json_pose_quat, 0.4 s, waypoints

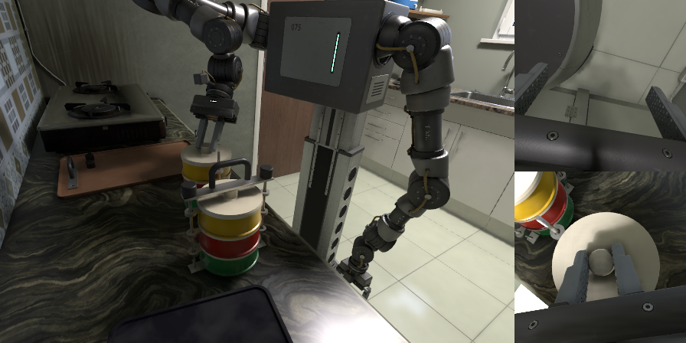R 479 -37 1026, 54 31 -78, 51 -86 1, 26. L 72 275 423, 9 0 -100, 21 98 2, 110. Base. Camera 844 479 1287, -65 -60 -47, -70 71 6
{"right": {"position": [0.479, -0.037, 1.026], "rotation": [0.082, -0.910, -0.249, -0.321], "gripper": 0.026}, "left": {"position": [0.072, 0.275, 0.423], "rotation": [0.047, 0.107, 0.993, 0.004], "gripper": 0.110}, "base": [0.000, 0.000, 0.000]}

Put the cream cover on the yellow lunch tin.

{"right": {"position": [0.479, -0.038, 1.026], "gripper": 0.040}, "left": {"position": [0.072, 0.274, 0.423]}}
